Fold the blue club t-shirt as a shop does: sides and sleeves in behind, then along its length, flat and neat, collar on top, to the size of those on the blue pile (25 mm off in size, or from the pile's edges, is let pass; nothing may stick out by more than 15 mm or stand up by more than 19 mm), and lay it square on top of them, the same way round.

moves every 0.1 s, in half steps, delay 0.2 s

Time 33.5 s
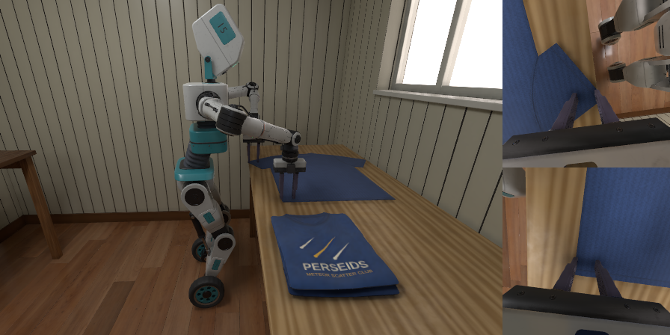C520 R542625492500600500600500506043e486533447 L505625611500600500400500495042e502521677

hold
hold
R500506500498500500494 L502506502500498500495
hold
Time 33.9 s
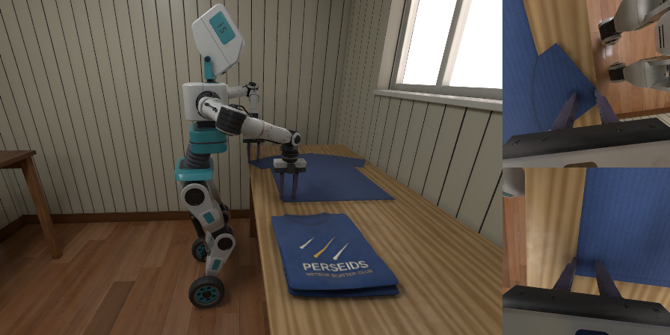C520 R542625491500600500600500506043e486533448 L505625611500600500400500495042e502522677

L502506502500500500495
hold
hold
hold
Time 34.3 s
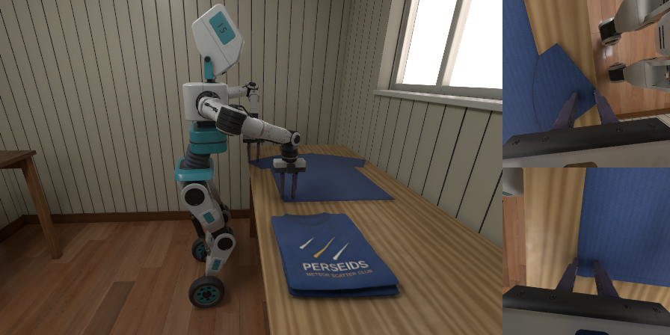C520 R542625492501600500600499506037e486533448 L505625611500600500400500494037e502522677

R500506498500500502495e504496500 L502506502502500500494
R502506498e506494502 L504506502
R504506500500500502495 L506506502500500500490
R506506500 L508506501
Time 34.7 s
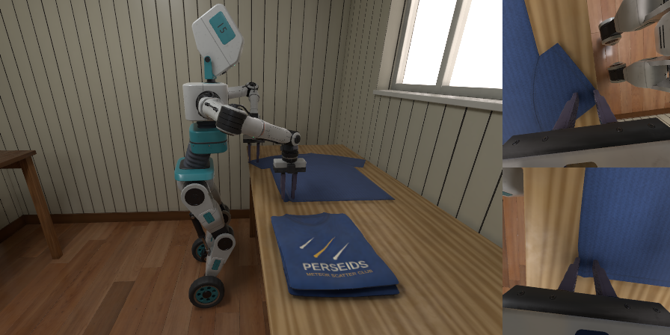C520 R542625492501600500600499506032e486533448 L505625611500600500400500494037e502522677

R506506500500500502495 L508506501500500500494
R506506500 L508506501
R506506500500500500496 L508506501502500500495
R508506499 L508506501
